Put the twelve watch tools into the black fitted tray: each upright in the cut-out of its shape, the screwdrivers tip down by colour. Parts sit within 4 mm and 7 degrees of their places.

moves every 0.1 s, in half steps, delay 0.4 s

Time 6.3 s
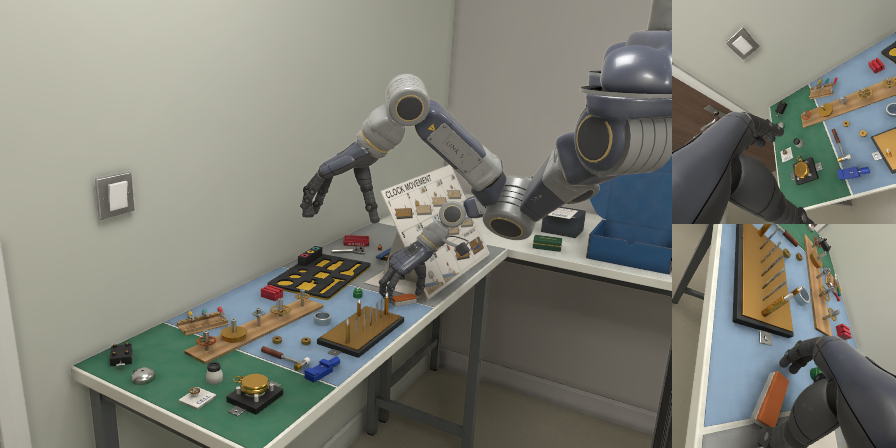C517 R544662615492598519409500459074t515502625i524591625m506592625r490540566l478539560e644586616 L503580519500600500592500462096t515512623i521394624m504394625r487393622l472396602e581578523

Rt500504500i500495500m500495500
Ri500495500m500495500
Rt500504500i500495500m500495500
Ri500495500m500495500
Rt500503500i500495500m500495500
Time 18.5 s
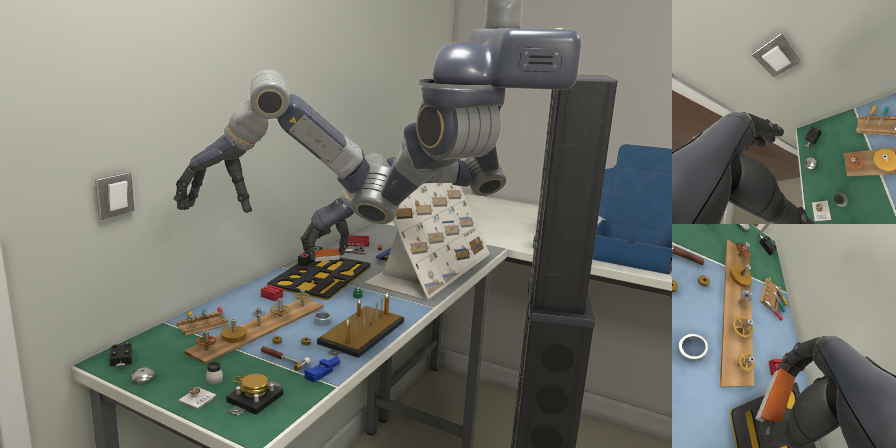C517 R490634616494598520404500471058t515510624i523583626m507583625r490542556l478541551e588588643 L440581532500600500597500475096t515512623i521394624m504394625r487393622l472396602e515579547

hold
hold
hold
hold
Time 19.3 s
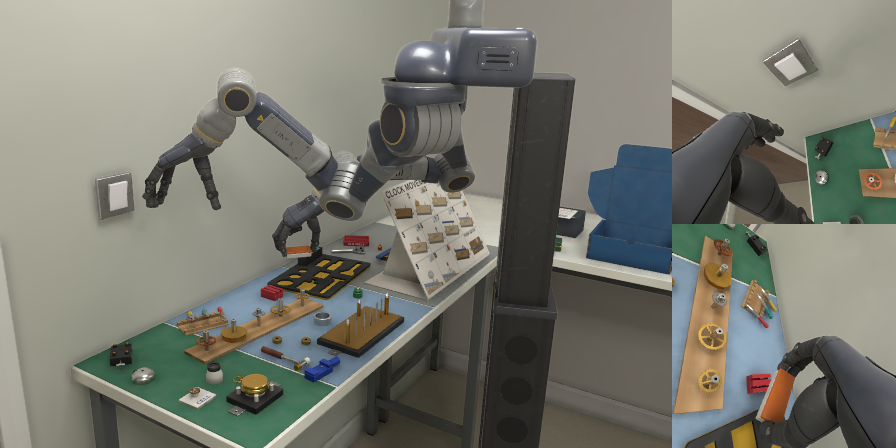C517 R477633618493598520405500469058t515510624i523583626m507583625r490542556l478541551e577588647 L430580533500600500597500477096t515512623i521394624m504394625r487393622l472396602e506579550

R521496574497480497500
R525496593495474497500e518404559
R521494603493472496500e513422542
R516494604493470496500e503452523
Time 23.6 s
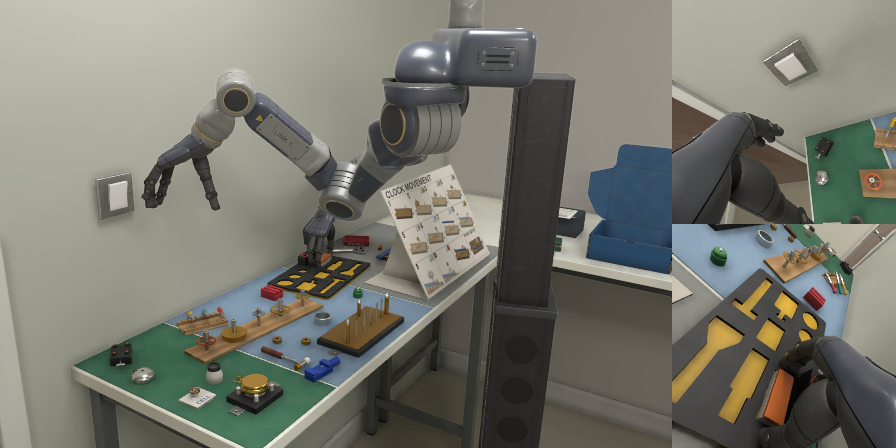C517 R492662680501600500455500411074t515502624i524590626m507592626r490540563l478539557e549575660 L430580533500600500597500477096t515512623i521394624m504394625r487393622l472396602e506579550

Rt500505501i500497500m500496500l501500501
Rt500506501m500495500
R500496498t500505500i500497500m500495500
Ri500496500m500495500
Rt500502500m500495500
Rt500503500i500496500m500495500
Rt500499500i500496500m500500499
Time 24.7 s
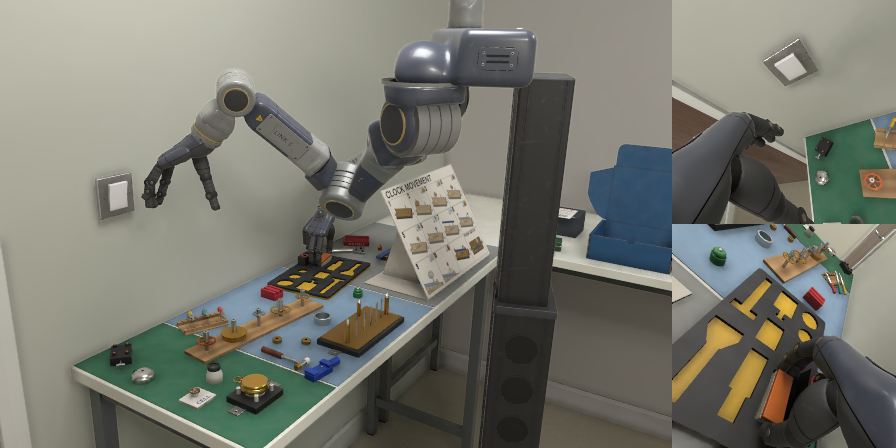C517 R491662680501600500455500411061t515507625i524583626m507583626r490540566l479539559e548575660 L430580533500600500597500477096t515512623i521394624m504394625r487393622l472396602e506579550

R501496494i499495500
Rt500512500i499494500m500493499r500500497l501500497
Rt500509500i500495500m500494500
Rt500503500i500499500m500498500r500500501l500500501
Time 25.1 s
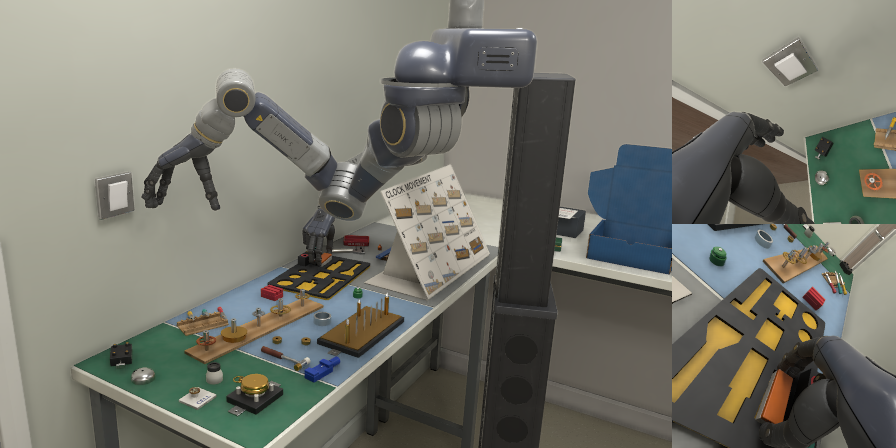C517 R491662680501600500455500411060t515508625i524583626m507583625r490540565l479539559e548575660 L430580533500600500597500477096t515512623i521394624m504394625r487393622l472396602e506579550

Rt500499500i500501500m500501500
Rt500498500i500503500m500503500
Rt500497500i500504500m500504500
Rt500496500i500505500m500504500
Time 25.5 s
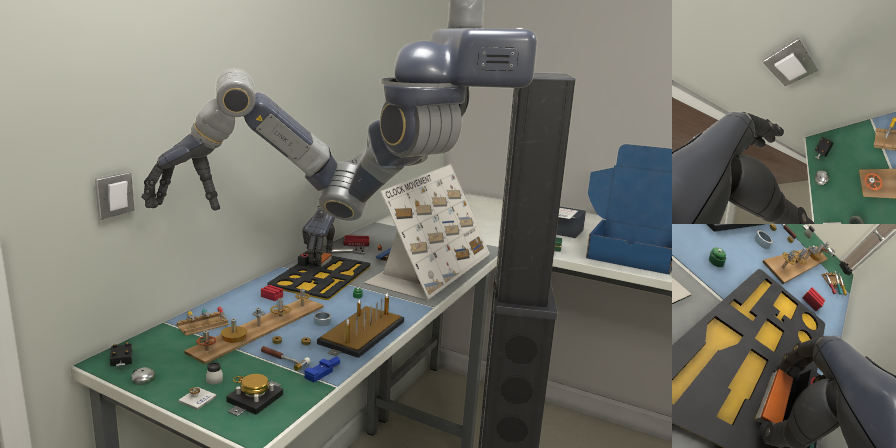C517 R491662680501600500455500411059t515508625i524583626m507582626r490540562l479539555e549575660 L430580533500600500597500477096t515512623i521394624m504394625r487393622l472396602e506579550

Ri500505500m500506500r500500501l500500501
Rr500500502l500500502
hold
hold
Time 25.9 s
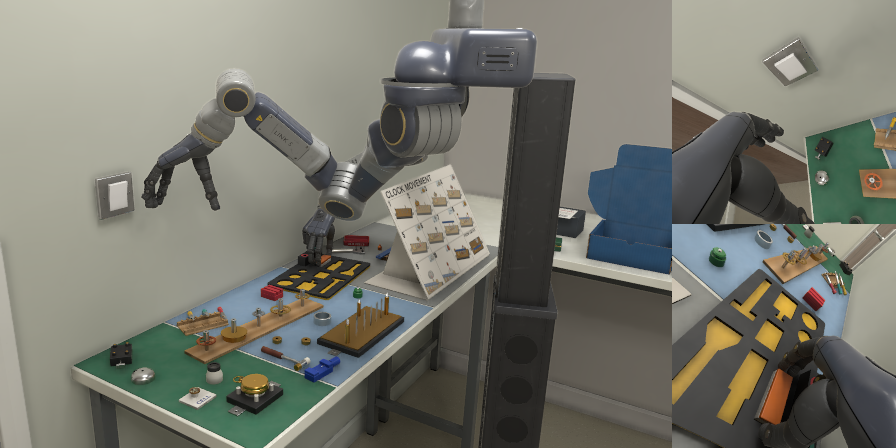C517 R491662680501600500455500411066t515505625i524586626m507586626r490540564l479539557e549575660 L430580533500600500597500477096t515512623i521394624m504394625r487393622l472396602e506579550

Rr500500501
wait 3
Li501500500r500508501l500501501
Li502500500m501500500r500538496l502520507
Lm502500500r502562471l505552498
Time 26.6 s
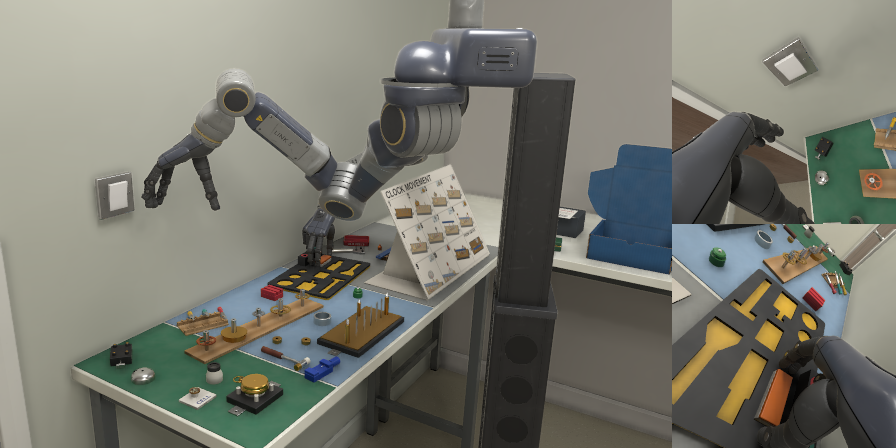C517 R491662680501600500455500411073t515503625i524590626m507591626r490540566l478539559e549575660 L430580533500600500597500477096t515512623i521394624m504394625r487393622l472396602e506579550

Li502500500r502551451l507561471
Lr503524453l505539452
Ll502512465
Ll500499484
Ll501500497
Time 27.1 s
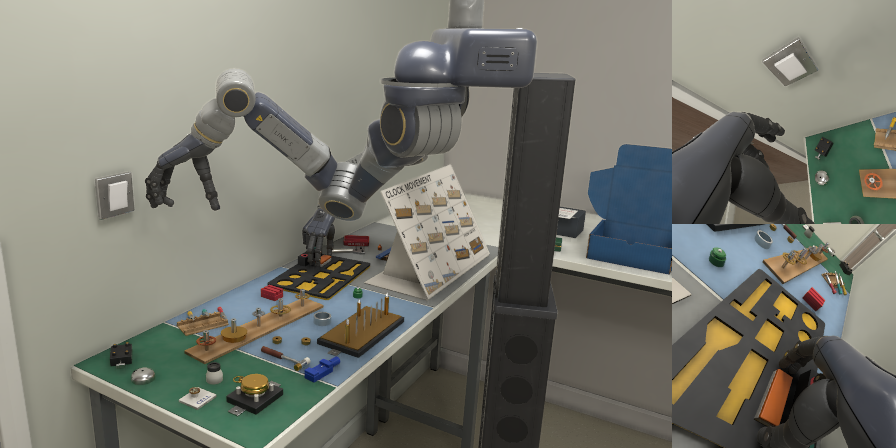C517 R491662680501600500455500411073t515503625i524590626m507591626r490540566l478539559e549575660 L430580533500600500597500477096t515512623i523395624m505394625r488449604l475437606e506579550

R501488496 L505506497t500492501i500511501m500508500r500499499l500499497
R501470496 L506520493500496500500t500488501i500515501m500512500
R500446492500502498500 L508540490500492500500t500487501i500513500m500512500
R498424483500504498500e543468519 L513556488500490500500t500488500i500511500m500512500
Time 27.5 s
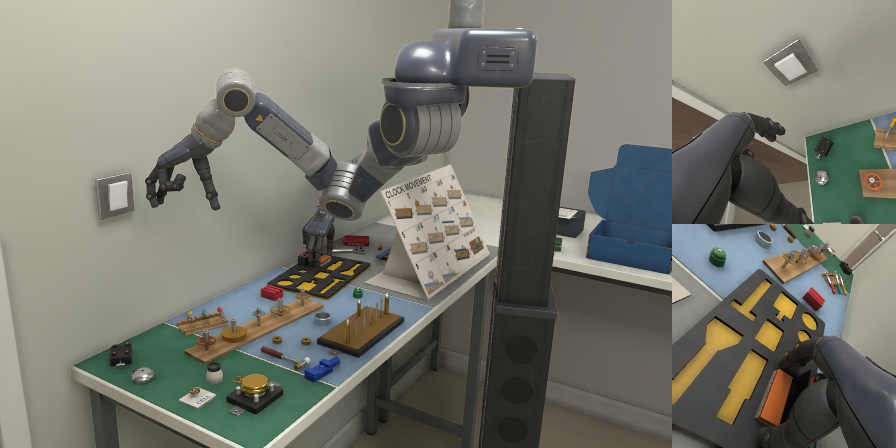C517 R491662680501600500455500411073t515503625i524590626m507591626r490540566l478539559e549575660 L430580533500600500597500477096t515512623i524395624m506394625r490460567l479462562e506579550

R488420463500508500500e550466517 L515568487500488500500t500487500i500512500m500512500
R477432436500514502500 L516576485502486500500t500488500i500511500m500512500
R470452420500518502500 L516580483500484500500t500490500i500505500m500510500
R467470417500520502500 L516582483500484500500t500497500i500503500m500505500e557544461
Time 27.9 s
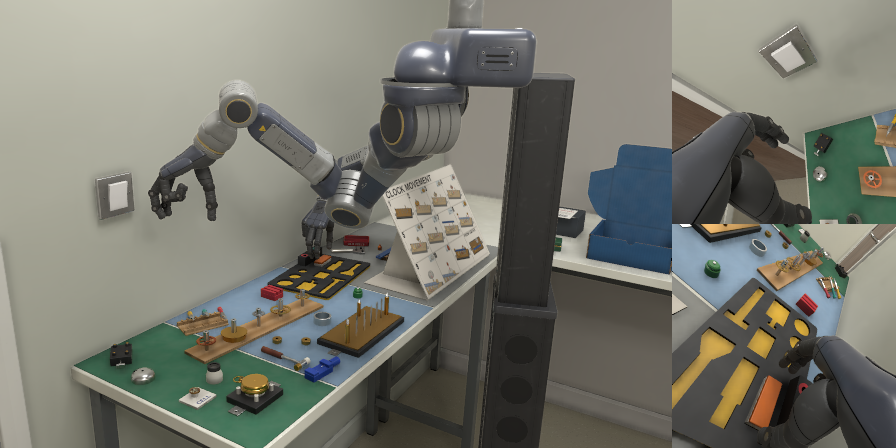C517 R491654679501600500454501411073t515503625i524590626m507591626r490540566l478539559e553573662 L431587532500600500598499481075t515499624i524410625m506407625r490459566l478461560e509582548

R472484429500518500500 L516582485500486502500t500497500m500503500e558540459
R482490451500512500500 L516580485500486502500i500503500r500500499
R490494471498506502500 L516580485500484500500t500493499i499505499m500504499r500500497l501500498
L516580485500484500500t500498500i500501500m500502500r500501500l501500500
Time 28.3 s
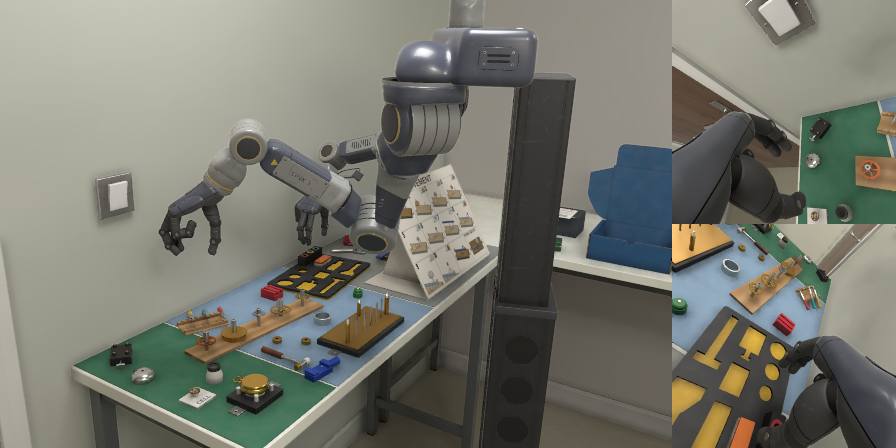C517 R485641665501600501445501417073t515503625i524590626m507591626r490540566l478539559e565568663 L434604529501600500600499492048t515485624i524422625m506421625r490459566l478461560e520593541

R501498496500502500500 L516580485500486500500t500501500i500498500m501500500r500500501e542524450
L516580485500486500500l500500501e537518453
L516580485500486500500m500499500e532514454
L514578485500486500500e529510461
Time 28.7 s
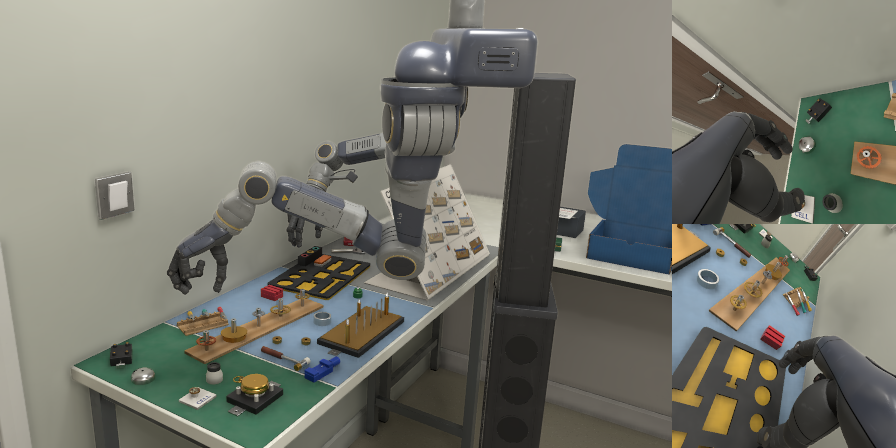C517 R481639656500600500438500421073t515503625i524590626m507591626r490540566l478539559e567569663 L437622526500600500600500503040t515481624i523426625m506425625r490460565l479461559e532602531

L513570488502488500500e522506474
L510560492500492500500
L508548493500496500500
L505532495500498500500
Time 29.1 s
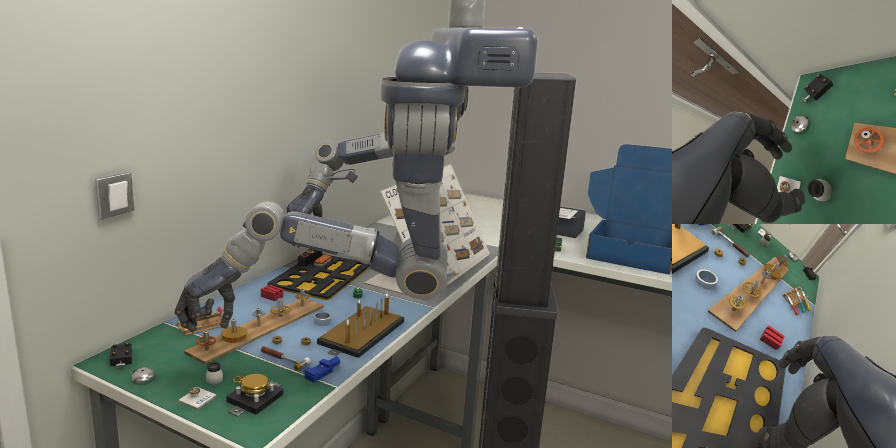C517 R481639656501600500438501422073t515503625i524590626m507591626r490540566l478539559e567569663 L440640523500600500599500514044t515483624i524423625m506424625r490460566l479461560e541606519

L503518497
hold
hold
hold
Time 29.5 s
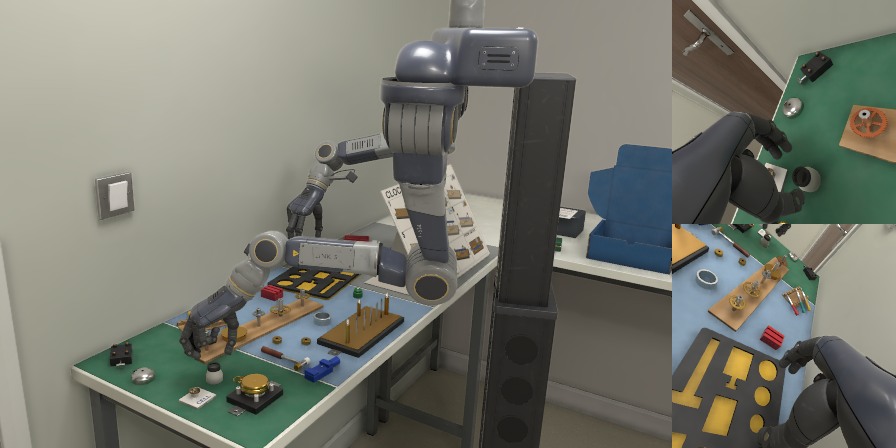C517 R481639656501600500438500422073t515503625i524590626m507591626r490540566l478539559e567569663 L441653522500600500598500520044t515483624i524423625m506424625r490460566l479461560e545607515

hold
hold
L505498497
hold
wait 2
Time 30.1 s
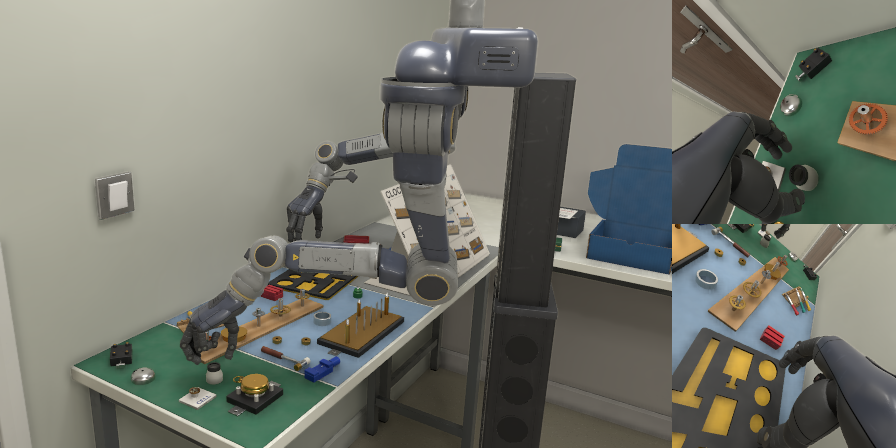C517 R481639656501600500438500422073t515503625i524590626m507591626r490540566l478539559e567569663 L441654522500600500598500520044t515483624i524423625m506424625r490460566l479461560e545607515

L500512498
L500526498
L501534496500498500500
L502534498
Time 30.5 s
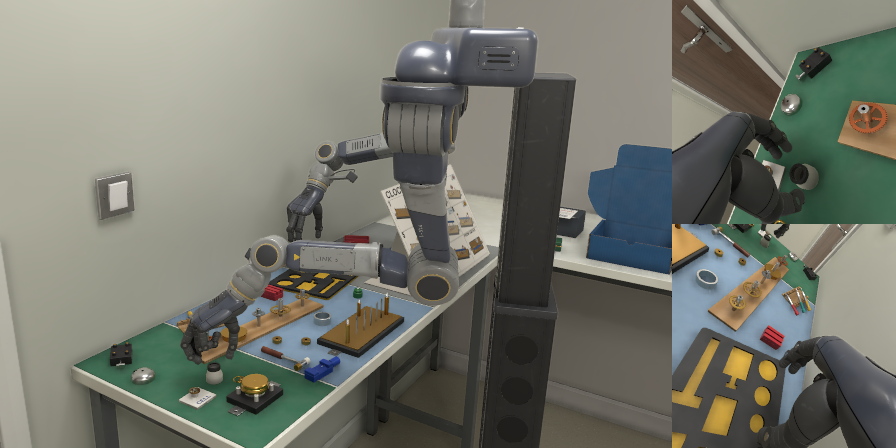C517 R481639656501600500438500422073t515503625i524590626m507591626r490540566l478539559e567569663 L442654522500600500598500520044t515483624i524423625m506424625r490460566l479461560e545607515

L502528498
L502522498
L501514496
L501504496
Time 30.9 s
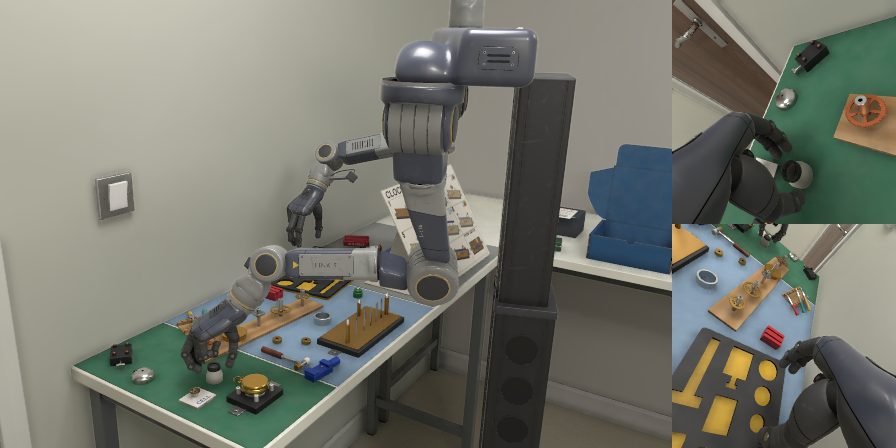C517 R481639656501600500438501422073t515503625i524590626m507591626r490540566l478539559e567569663 L441661522500600500598500521044t515483624i524423625m506424625r490460566l479461560e545607514

hold
Lt500496500i500504500m500504500
Lt500495500i500505500m500505500
Lt500495500m500505500
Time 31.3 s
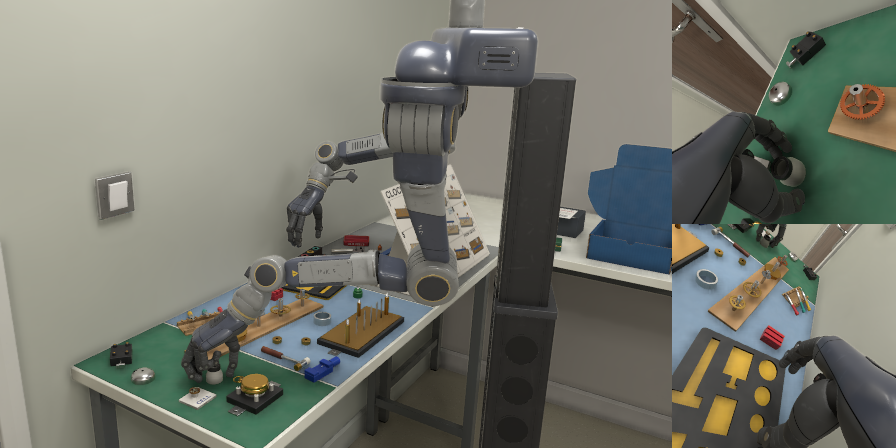C517 R481639656501600500438500422073t515503625i524590626m507591626r490540566l478539559e567569663 L441664522500600500598500521044t515483624i524423625m506424625r490460566l479461560e545607514

Lt500496500i500505500m500505500
Lt500496500i500504500m500505500
Lt500496500i500505500m500505500
Lt500496500i500505500m500505500
Lt500501500i500502500m500499500
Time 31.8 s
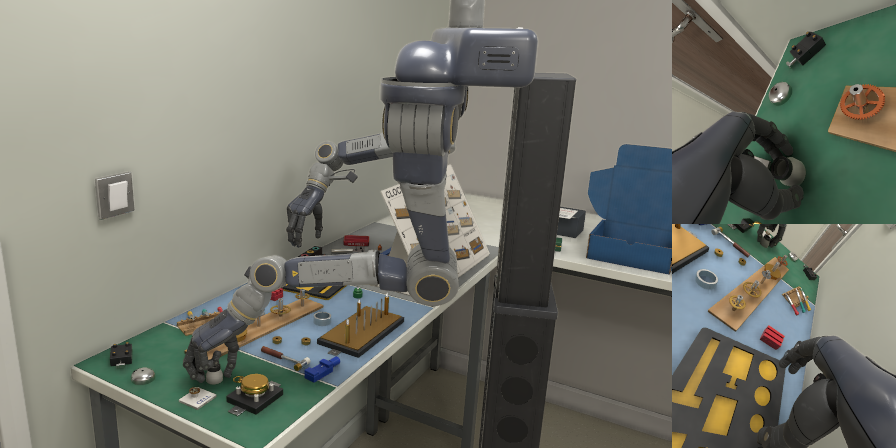C517 R481639656501600500438500422073t515503625i524590626m507591626r490540566l478539559e567569663 L441664522500600500598500521034t515478624i524428625m506429625r490460566l479461560e545607514

Lt500494499m500502499r500500499
Lt501488497i499503499m500504498r500500497l500500497
Lt501486497i499505499m500506498
Lt501488497i499505498r500500497l501500497
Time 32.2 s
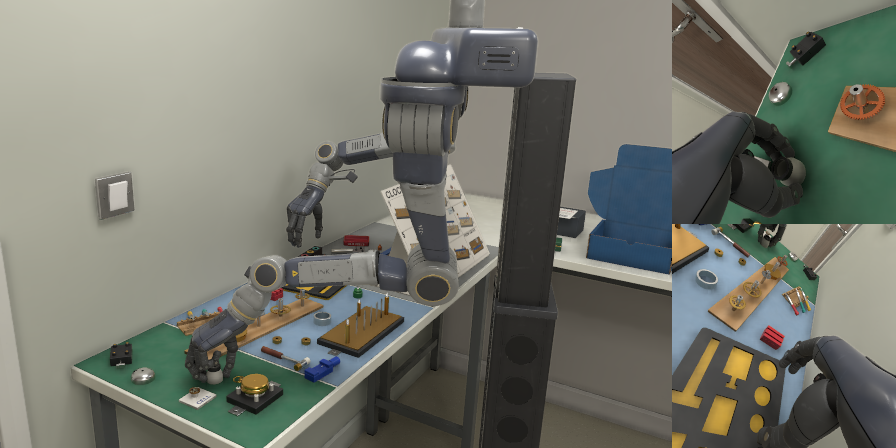C517 R481639656501600500438500422073t515503625i524590626m507591626r490540566l478539559e567569663 L441664522500600500598500521028t515477625i524433626m506433626r490460566l479461560e545607514

Lt501488497i499507498m500507498r500500497l501499498
Ll501499498
Lt501487497m500507498r500500497l500500498
Ri500501500
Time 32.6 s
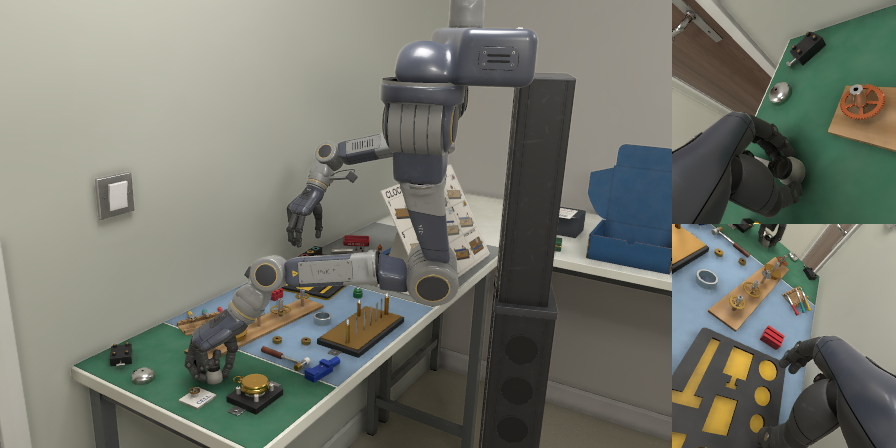C517 R481639656501600500438500422073t515503625i524590626m507591626r490540566l478539559e567569663 L441664522500600500598500521026t515474624i524433626m506433625r490460563l479461557e545607514

Rt500498500i499503500m499494499 Lr500500497l500500498
Rt500494500i496508500m498477491
Rt500489499i494511499m499458470
Rt500488499i494511498m500462456 Lr499499498l500499498
Ri495506498m502480465
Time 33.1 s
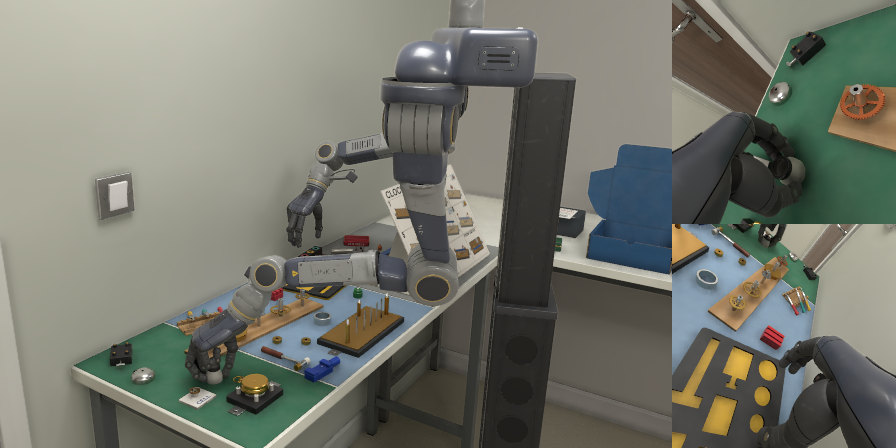C517 R481639656501600500438500422074t515502625i524591626m507591626r490540566l478539559e567569663 L441664522500600500598500521026t515474624i524433625m506434625r491460559l479460554e545607514

hold
Rm500498493 Lr500498499l500499499
Rm500500495
Rm500500497
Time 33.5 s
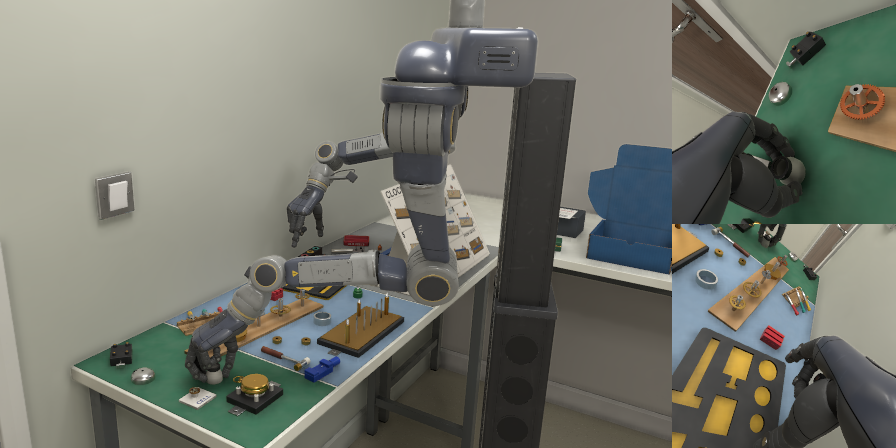C517 R481639656501600500438500422071t515489624i517605624m506545587r490540566l478539559e567569663 L441664522500600500598500521026t515474624i524433625m506434625r490459557l479459552e545607514

hold
R501496496t500508502i500493502 L502496498t501486497
R501480486t500515501i500483499e501488506 L503482497m500508497
R501460476t500515499i500484497e508478510 L501462496
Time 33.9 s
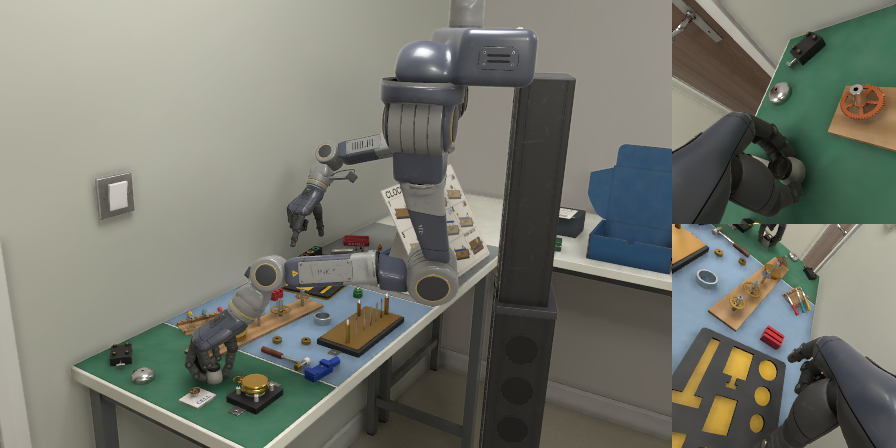C517 R481639656501600500438500422071t515488623i515605624m506543575r490540566l478539559e567569663 L441664522500600500598500521026t515474624i524433625m506434625r490457556l478458550e545607514

R502434464500498500500t500511495i500487490e512470511 L502434492502502500500
R500414453t500509489i501488484e512464513 L503412486
R499406447t500510484i501489487e509458514 L502402472500506500500
R501406441t501510487i502490493e503458515 L503402458500510500500
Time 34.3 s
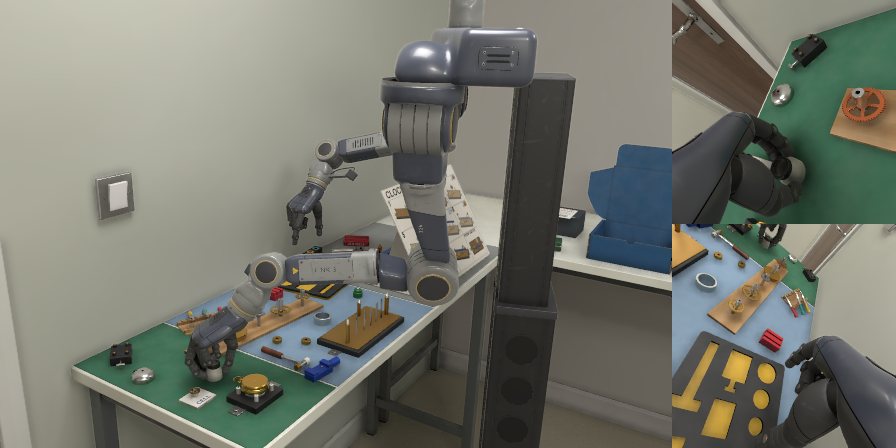C517 R481636654501600500438501422053t515500625i515591624m506543574r490540566l478539559e567568663 L441661521500600500598500521026t515474624i524433625m506434625r490457556l478458550e545607514

R498412432500498500500t501512493i501491499e497460514 L502416445500512500500
R497420421t501510498i501489500e489464512 L501436439500512500500
R494432413t501511499i500495500e479466512 L502458445500510500500
R494444405500498500500t501507500i501496500e469470512 L503476460500508500500
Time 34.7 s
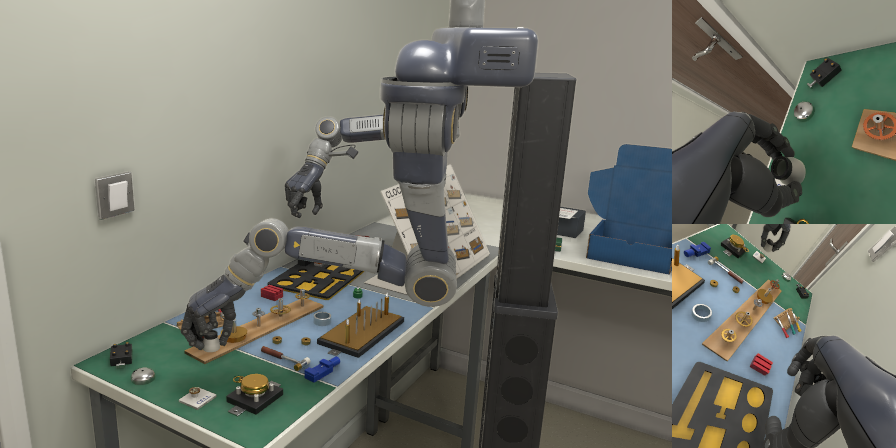C517 R481618644501600500438501421030t516514611i516575608m506543574r490540566l478539559e570560666 L441642518500600500599500517026t515474624i524433625m507434625r490457556l478458550e544607514

R493456398t500505500e455476509 L501488478
R494466394498498502500t499495500e447476507 L502496492500502500500
R493476392498498502500t500498499i501495499m500500498r500501498l501500499e436478504
R493486390t501502500i500499500m500501500r500501500l501500501e422482500
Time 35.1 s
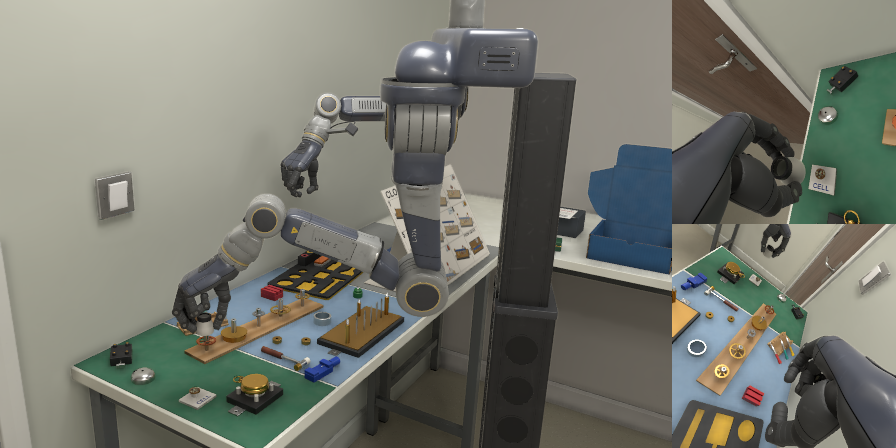C517 R479600624501600501440501420011t517528606i518565608m506543574r490540566l478539559e566550669 L441629505500600500600500508026t515474624i524433625m507434625r490457556l478458550e538610507

R493496390500498500500t501502499i500498499l501500500e411486493
R493506388t500501500i499502500m500500501r500500501l500500501e403492485
R495518390t500501500i500499500e401498477
R496530395498498502500t500504499i500496499m500500498r500500498l500500498e403508467
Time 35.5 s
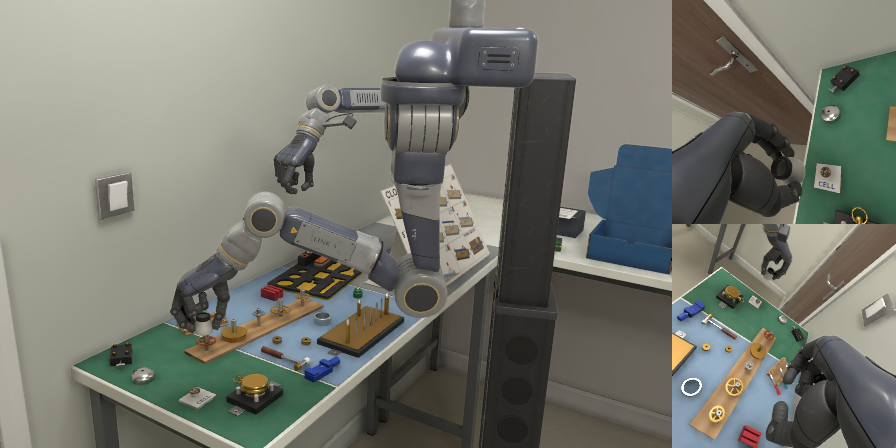C517 R477595601500600501441501419009t517528606i519561607m506543573r490541565l479539559e552545670 L441629505500600500600500507026t515474624i524433625m507434625r490457556l478458550e538610507

R499544402t500502500i500501500m500500501r500499500l500499500
R501558408m500500501l500500501
R504570417500500500500t500499501r500500501l500500501
R502578425
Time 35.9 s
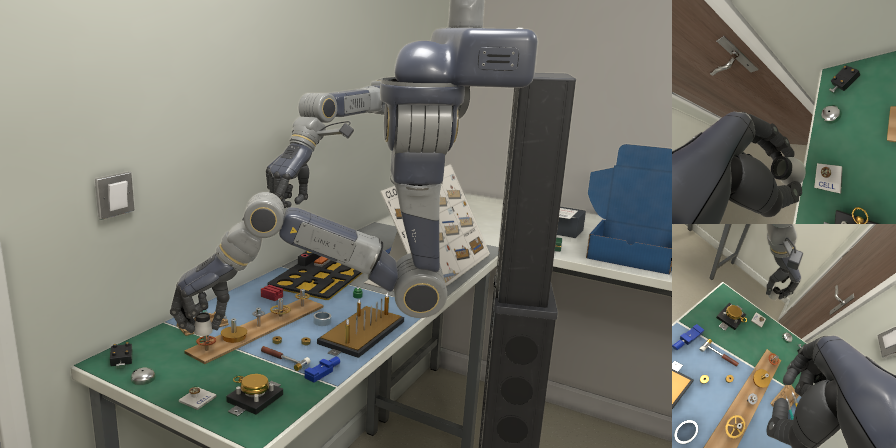C517 R476599577500600500442501418007t518531606i518561607m506544574r490541566l479539559e530544665 L441629504500600500600500507026t515474624i524433625m507434625r490457556l478458550e538610507

R502586433
R505590440500498502500
R505594448e486566452
R504598454e494564452
